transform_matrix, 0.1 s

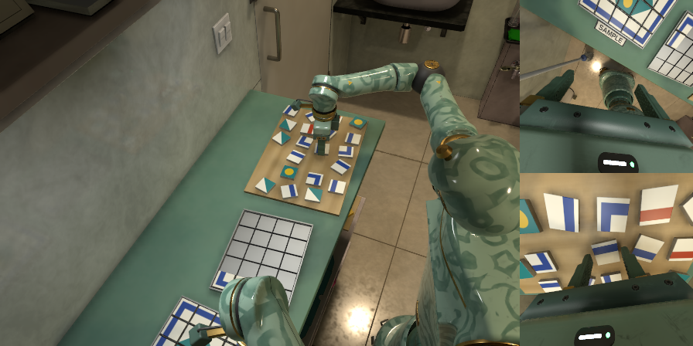R 431 -457 885, 0 0 -100, -3 -100 0, 52. L 477 250 1087, 1 0 -100, 1 -100 0, 110. Base. Camera 391 454 1801, 17 -64 -75, -98 -18 -8
right matrix: 1.000 -0.031 -0.002 0.431 -0.031 -1.000 -0.003 -0.457 -0.002 0.003 -1.000 0.885; gripper: 0.052
left matrix: 1.000 0.011 0.011 0.477 0.011 -1.000 -0.002 0.250 0.011 0.002 -1.000 1.087; gripper: 0.110
base: 0.000 0.000 0.000

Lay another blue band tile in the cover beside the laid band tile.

right matrix: 1.000 -0.031 -0.001 0.432 -0.031 -1.000 -0.003 -0.457 -0.001 0.003 -1.000 0.879
